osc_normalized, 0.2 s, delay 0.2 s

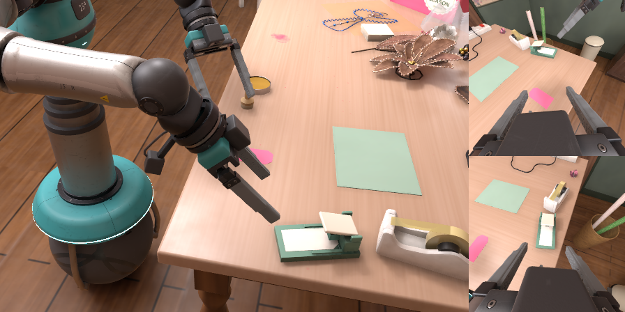R 563 -423 128, 59 17 -79, 29 -96 0, 80. L 458 -175 126, 49 -58 -65, -76 -65 0, 80. Camera 594 -892 581, -13 76 -64, 98 19 3

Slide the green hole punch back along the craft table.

done
